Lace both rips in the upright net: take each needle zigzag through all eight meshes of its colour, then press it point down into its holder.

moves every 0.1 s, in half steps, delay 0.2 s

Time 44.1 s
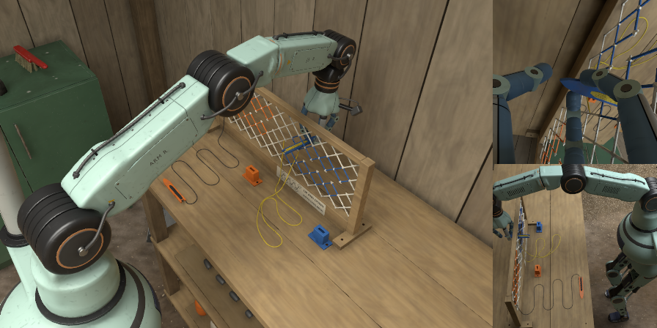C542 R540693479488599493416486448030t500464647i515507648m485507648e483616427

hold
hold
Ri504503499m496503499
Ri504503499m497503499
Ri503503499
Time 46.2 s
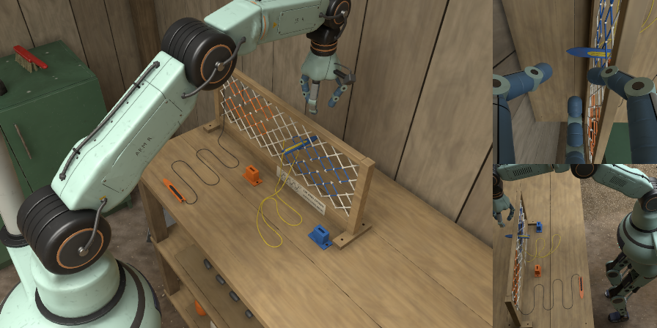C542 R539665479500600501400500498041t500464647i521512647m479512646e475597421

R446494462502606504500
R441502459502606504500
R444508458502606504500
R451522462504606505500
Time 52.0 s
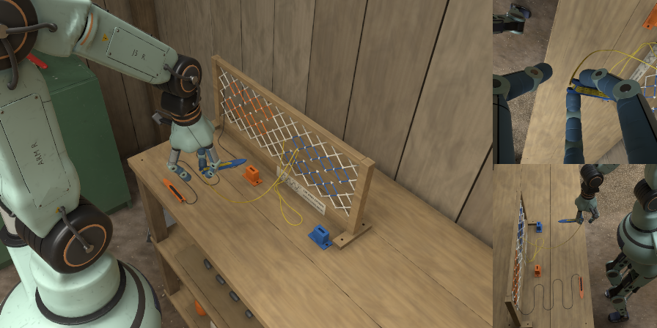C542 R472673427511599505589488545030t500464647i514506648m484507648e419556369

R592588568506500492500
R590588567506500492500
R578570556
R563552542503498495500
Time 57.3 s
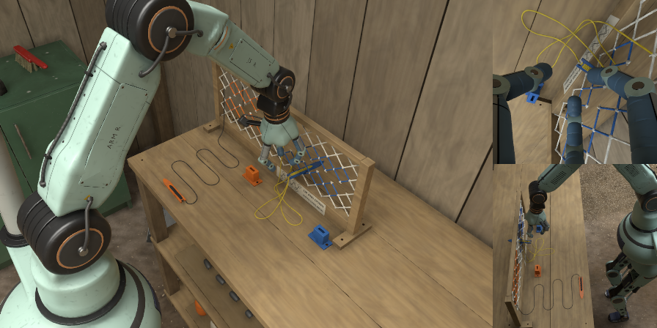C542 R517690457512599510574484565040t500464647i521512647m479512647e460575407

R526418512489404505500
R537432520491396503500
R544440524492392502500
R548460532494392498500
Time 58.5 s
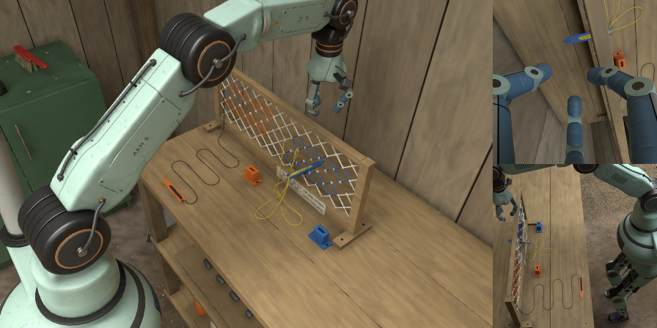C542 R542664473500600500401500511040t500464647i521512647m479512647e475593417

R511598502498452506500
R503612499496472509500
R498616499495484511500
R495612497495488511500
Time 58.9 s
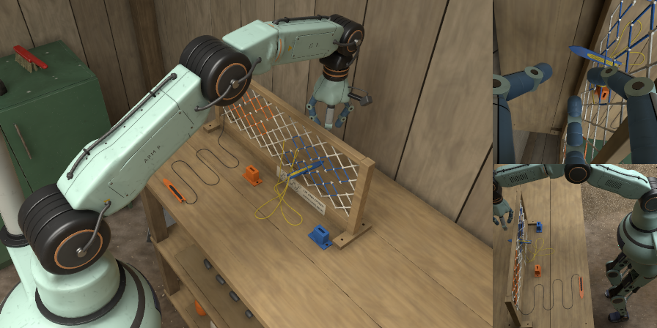C542 R546683475495600498408495462040t500464647i521512647m479512647e481606421

R496596495495490511500
R498568496497494508500
R498544499
R500524500500500500500
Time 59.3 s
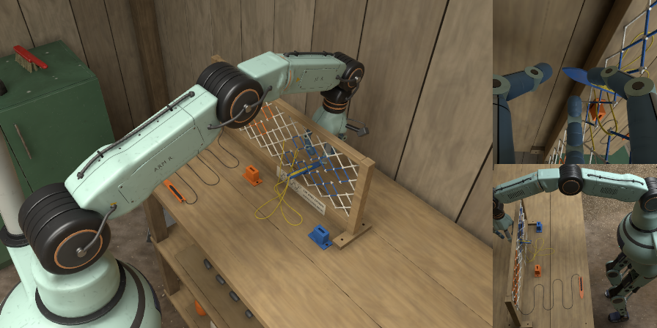C542 R545706474487599493413485454040t500464647i521512647m479512647e487621425

R500514500
R500506500
hold
hold
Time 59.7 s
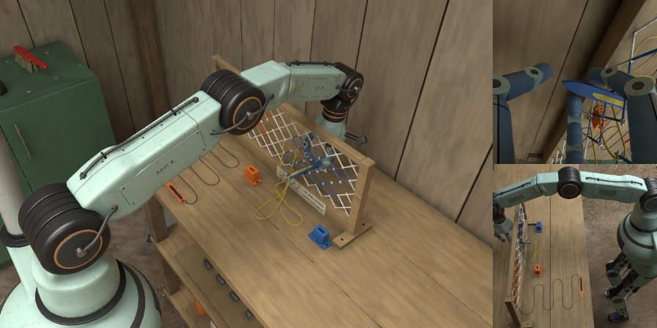C542 R545711474486599493413485453040t500464647i521512647m479512647e488626426

Ri496498501m505498501
Rm504498501
Ri496498501m504498501
Ri495497500m505497500
Ri494497499m506497499
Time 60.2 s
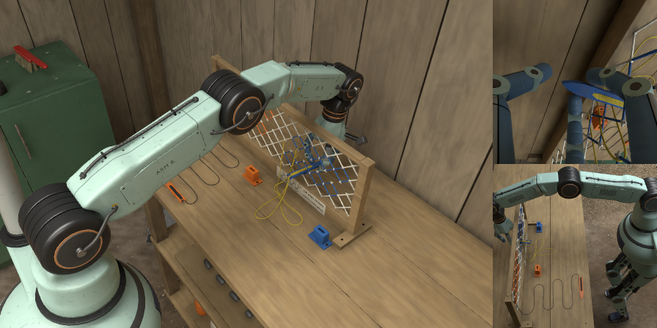C542 R545711474486599493413485454039t500464647i520511648m480511648e488626426

Ri493496498m506496498
Ri493496498m507496498
Ri493497498m507497498
Ri493499498
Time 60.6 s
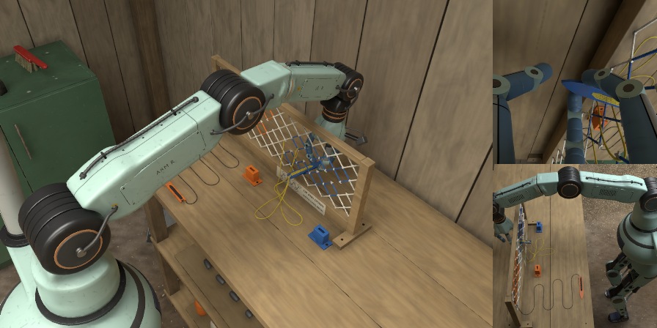C542 R545711474486599493413485454032t500464647i516508648m484509648e488626426

Rm507499498
hold
hold
R506488502501502498500
R516476506502506497500
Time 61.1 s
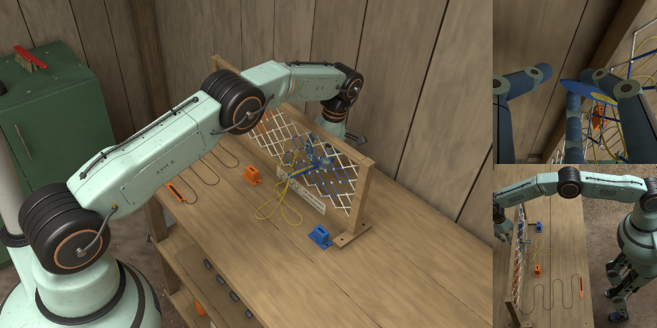C542 R545711474486599493413485454030t500464647i515506648m485507648e488626426

R525470509504506493500
R533468515506502487500
R538462518508500481500
R541452518509500479500
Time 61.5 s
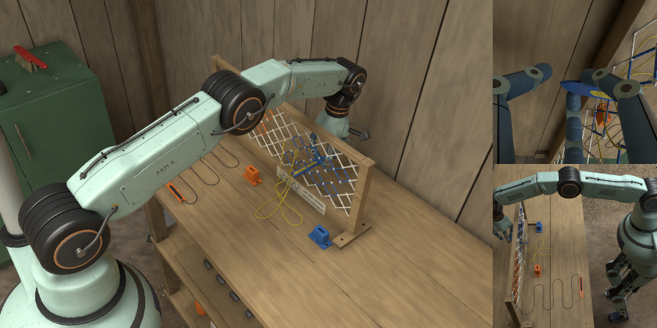C542 R547708474488599494411487456030t500464647i515507648m485507648e488626425

R538438511509500482500
R532422502507500486500
R524412492506500487500
R517410485505500489500
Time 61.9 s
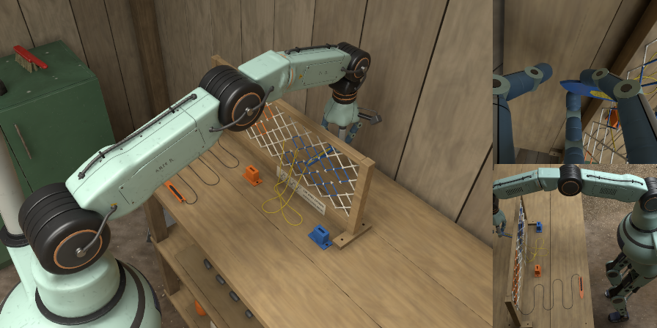C542 R557696478503600501410503456030t500464647i515507648m485507648e488622424

R514412483503500492500
R511426483503500495500
R503470488500500500500
R494514491496500507500
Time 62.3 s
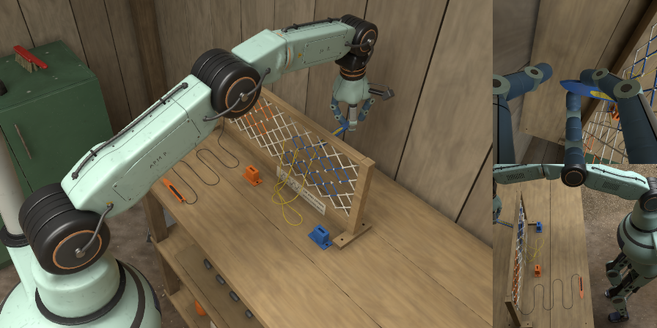C542 R562677476511599505411512456030t500464647i515507648m485507648e486611421

R492536497496500509500
R494532498497500508500
R494520498
hold
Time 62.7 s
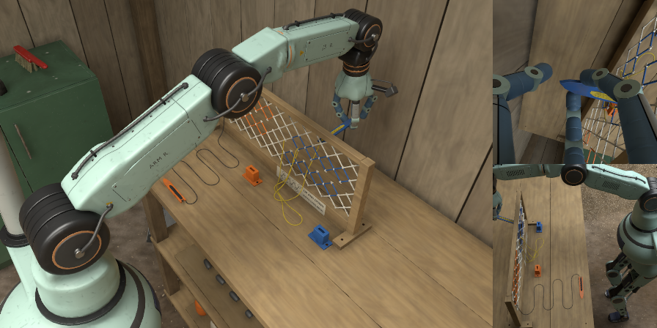C542 R561676474508600504411509456030t500464647i515507648m485507648e486612420

hold
hold
R492512494498500503500
R482522491496500507500
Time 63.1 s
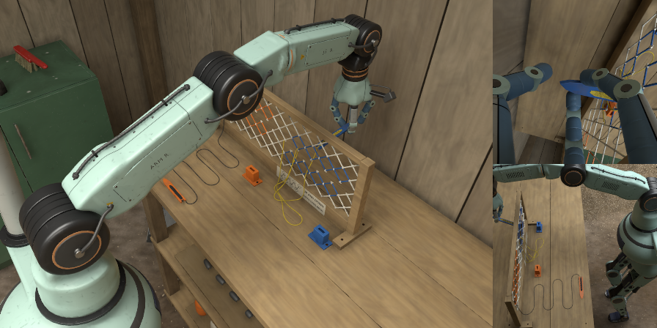C542 R561679474506600503411507456030t500464647i515507648m485507648e487613420

R476524489496500509500
R473526487494500513500
R474528485493500514500
R473530487493500514500
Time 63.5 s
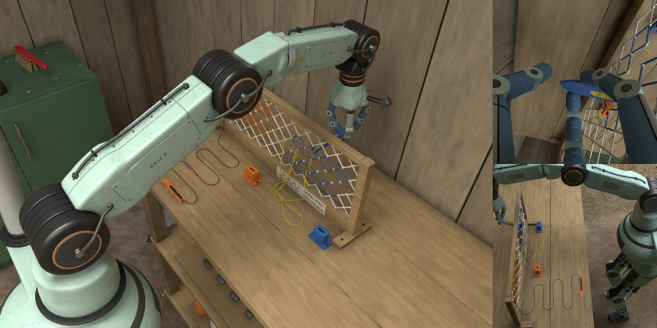C542 R557682472502600501410502456030t500464647i515507648m485507648e486612420

R473528487493500514500
R476526489494500513500
R484522492
R491518496498500503500
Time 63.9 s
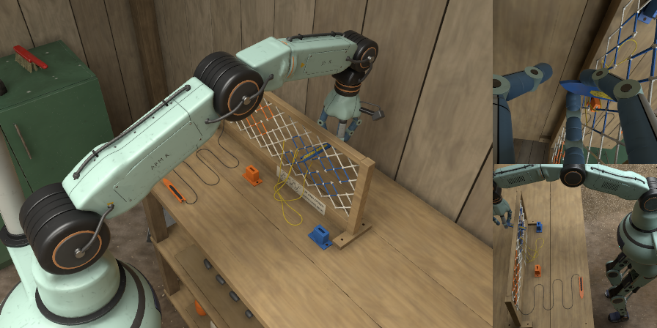C542 R552688469492600496411492456030t500464647i515507648m485507648e487614421

R494512498
R497510501
R500504500
R500502500
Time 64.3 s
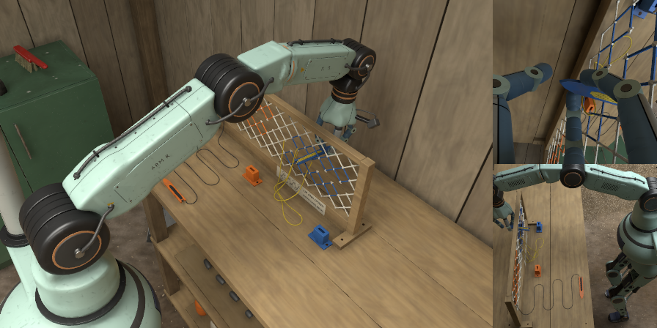C542 R548692468488599494411486456030t500464647i515506648m485507648e487614421

hold
hold
Ri504502500m496502500
hold
hold
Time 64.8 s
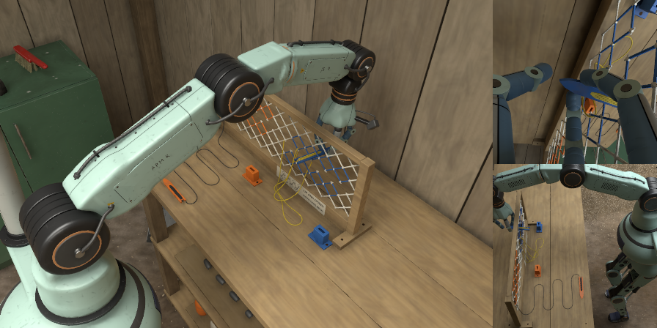C542 R548693468487599494411486456030t500464647i515506648m485507648e487615421

Ri504503500m496503500
Ri504503499m497503499
Ri503503499m497503499
Rm499502499
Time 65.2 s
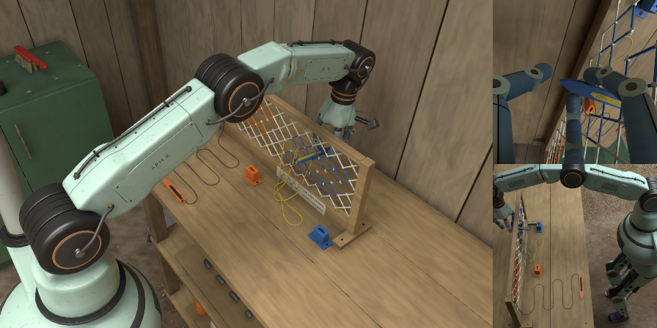C542 R548693468487599494411486456036t500464647i519509648m480509648e487615421

hold
Ri500501499m500501499
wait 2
R505468503502502497500
R510434507504506493500
R507408507506516487500
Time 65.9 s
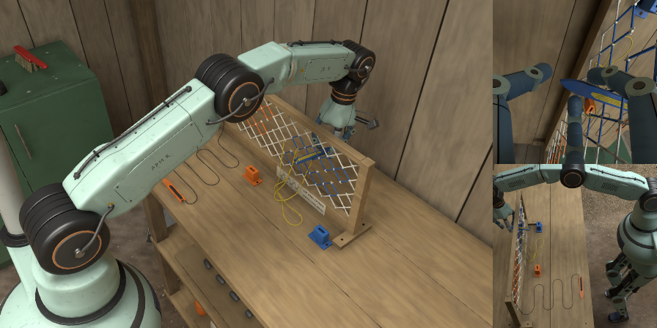C542 R548693468488599494411486456040t500464647i521512646m479512647e487615421

R502400504507530483500
R488406499504554486500
R476422493501578491500
R468444486499596497500
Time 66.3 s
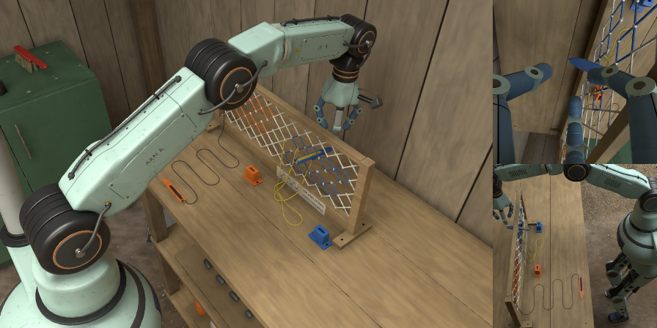C542 R550675469496600499405496468040t500464647i521512646m479512646e483604418

R459460478502604501500
R453480469502604504500
R444492461502608504500
R442502457504608505500
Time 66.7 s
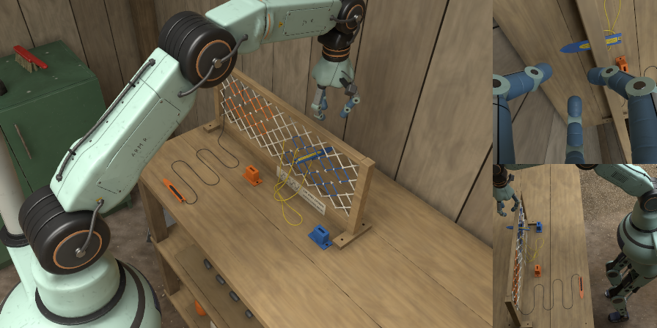C542 R544663467500600500403500525040t500464647i521512646m479512646e474589413

R444506458504606505500
R449522464505606503500
R452538471506606502500
R456552476506606502500
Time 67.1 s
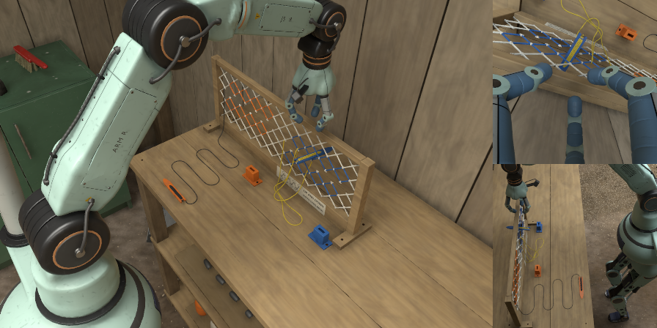C542 R531662457500600503461497592040t500464647i521512646m479512647e464576405

R463560483509606501500
R480566494512604496500
R498570506513602492500
R515568517511582491500
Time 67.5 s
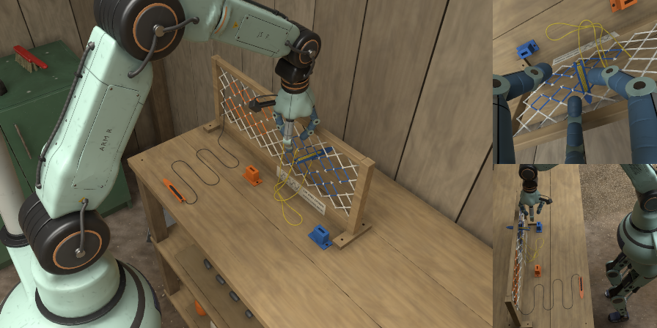C542 R521672452504600507540492591040t500464647i521512646m479512646e457570400

R528564523511558491500
R522552517506532494500
R510536507502512497500
R503522502
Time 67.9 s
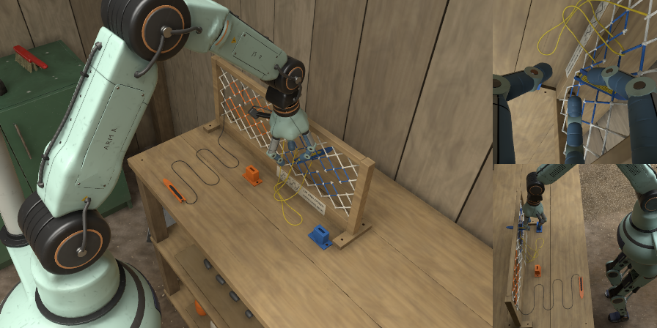C542 R523686454515598509582482554040t500464647i521512646m479512646e460574404

R500512500
R500506500
hold
hold
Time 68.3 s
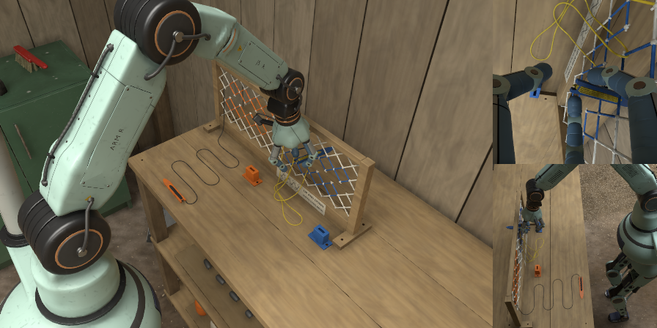C542 R525693456519598509587479545040t500464647i521512646m479512646e462576407

hold
Ri496498501m504498501
hold
Ri496498501m504498501
Ri496498501m504498501
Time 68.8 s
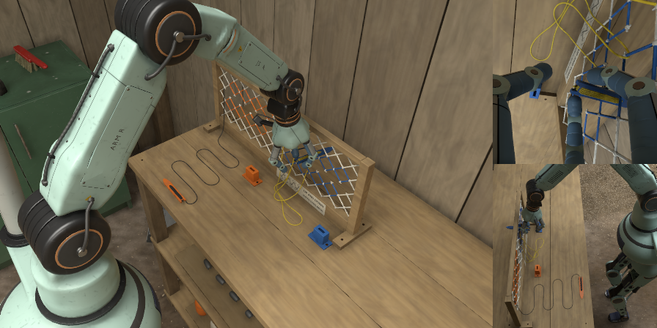C542 R525693456519598509587479545039t500464647i520511647m480511647e462576407

Ri495497500m505497500
Ri495497499m506497499
Ri493496498m507496498
Ri493497498m508496497
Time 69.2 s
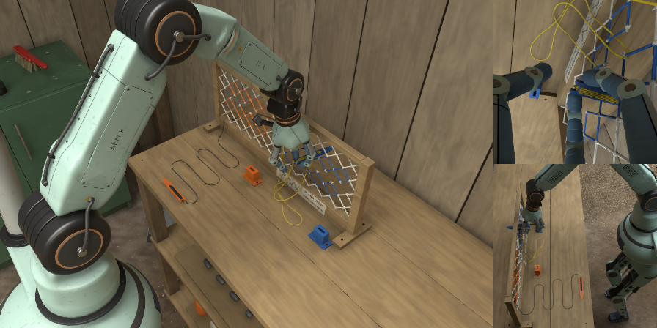C542 R525693456519598509587479545032t500464647i516509648m484509648e462576407

Rm507497498
Ri493499498m507499498
hold
hold
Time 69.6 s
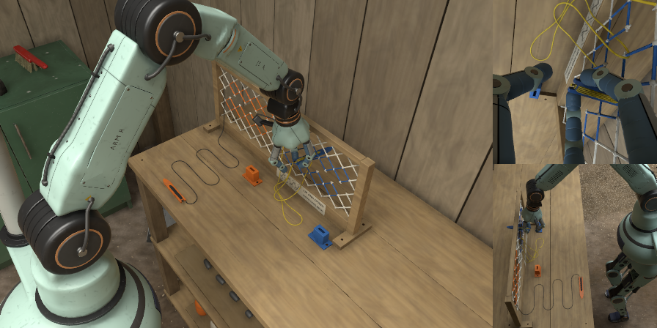C542 R525693456519598509587479545030t500464647i515507648m485506648e462576407

R479496488
R458490477
R438484466
R426484460
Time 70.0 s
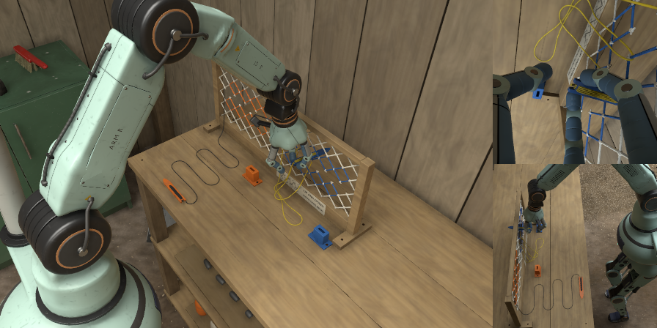C542 R522693454519598509587479545030t500464647i515507648m485507648e461575406

R421476452499498502500
R421464445497494505500
R422444434496488507500
R423428425494484508500
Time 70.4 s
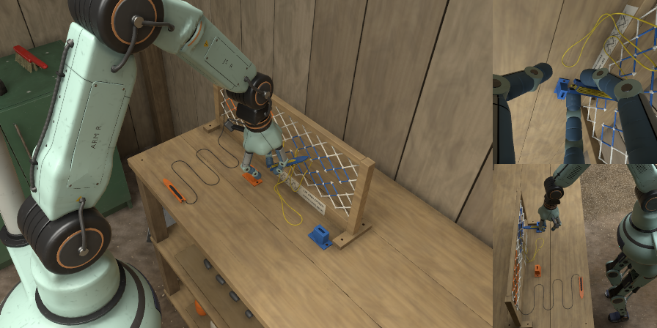C542 R506688445518598509586479546030t500464647i515507648m485507648e450567398

R423420420493482510500
R422418419493482510500
R423418420493482510500
R429432426493484510500
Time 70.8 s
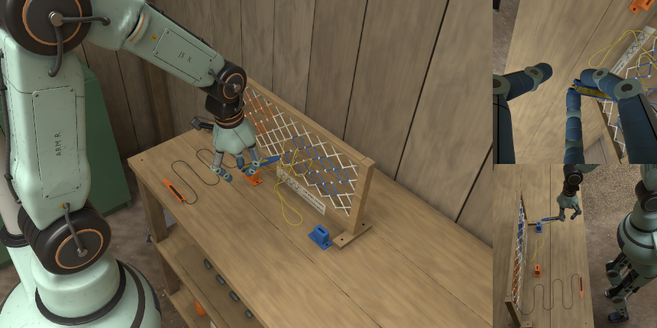C542 R489672428512599508581486557030t500464647i515507648m485507648e432558381

R442470440494488508500
R457514460494492506500
R486548481496496502500
R518568502501498498500
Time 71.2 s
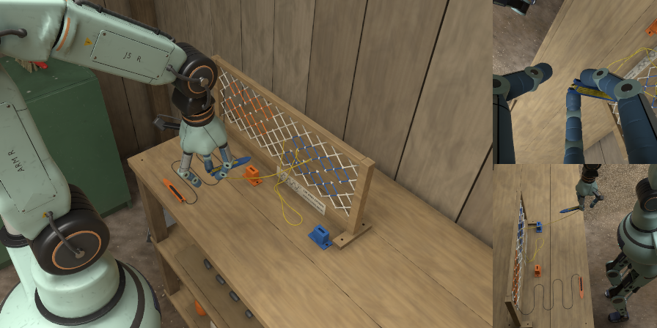C542 R474662413506600506575491566030t500464647i515507648m485507648e411556365

R554576524505500496500
R586576540506500494500
R602578549506500492500
R606576551506500492500
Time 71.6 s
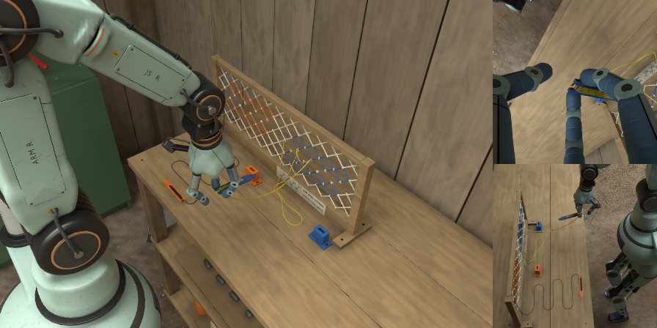C542 R481677415507599507574490567030t500464647i515507648m485507648e420556372

R606574551508500491500
R599570549508500491500
R586560545506500492500
R566546539
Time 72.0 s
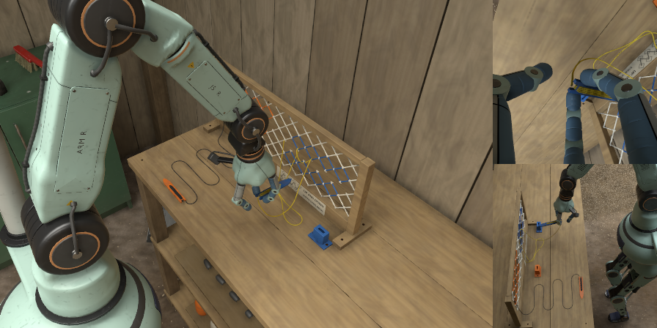C542 R503694426512599512573483566030t500464647i515507648m485507648e447563389

R541528529
R523514520502502497500
hold
R503500502
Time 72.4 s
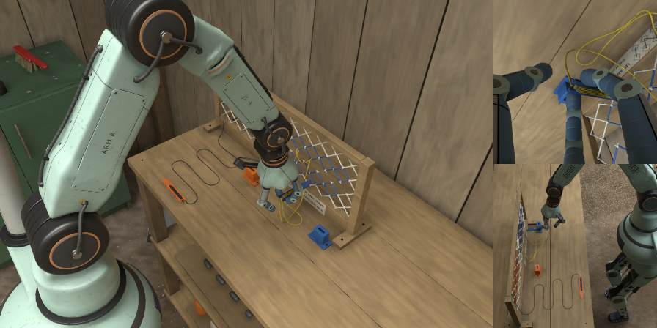C542 R515703433514598513573481566030t500464647i515507648m485507648e461572397

hold
hold
hold
hold
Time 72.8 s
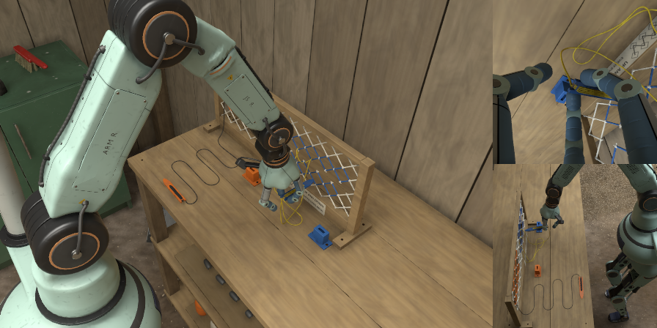C542 R516704434516598514573479565030t500464647i515507648m485507648e462572398

hold
R518508517500498500500
R534516532
R543520540
R546516543
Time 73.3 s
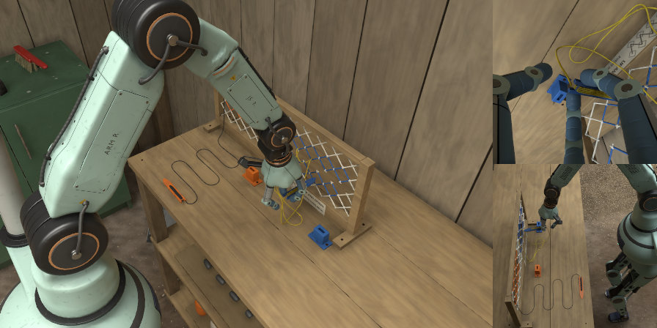C542 R518704436516598514573479566030t500464647i515507648m485507648e463573399

R541514539
R537514534
R527514525
R516514515
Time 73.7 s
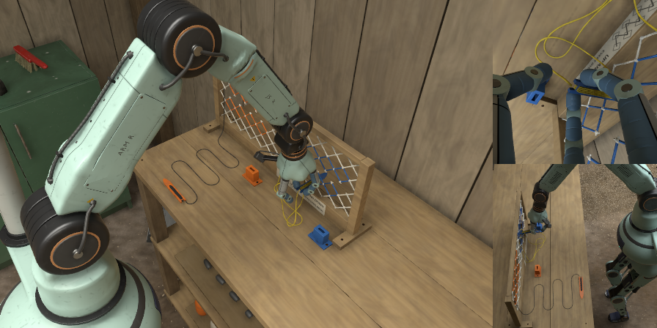C542 R528708446515598513572480566030t500464647i515507648m485507648e470581405

R507510507
R504506505
R502504501
hold
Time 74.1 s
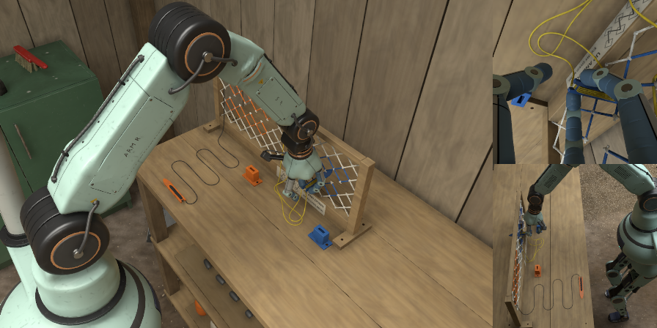C542 R532711449515598514572480566030t500464647i515507648m485507648e473585407

hold
hold
hold
hold
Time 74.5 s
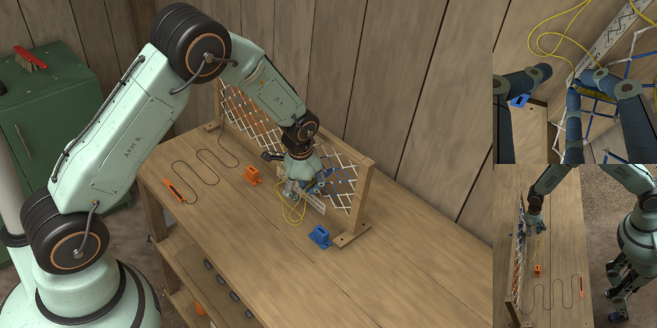C542 R532711449515598514572479566030t500464647i515507648m485507648e473585408

hold
Ri501501500m499501500
Ri504502500m496502500
hold
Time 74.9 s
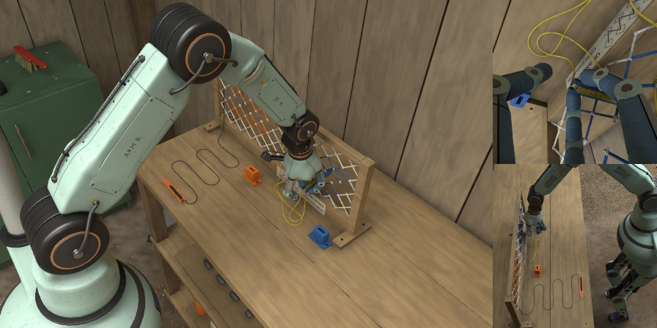C542 R532711449515598514572479566030t500464647i515507648m485507648e473585408

Ri504502499m496502499
Ri504503499m496503499
Ri503503499m497503499
hold
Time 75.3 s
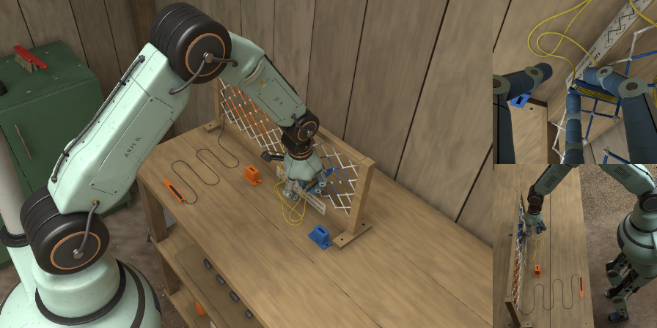C542 R532711449515598514572479566036t500464647i519509648m481509648e473585408

hold
Ri500501500m500501500
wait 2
R488472492499504502500
R475440483498512503500
R470410480498522506500
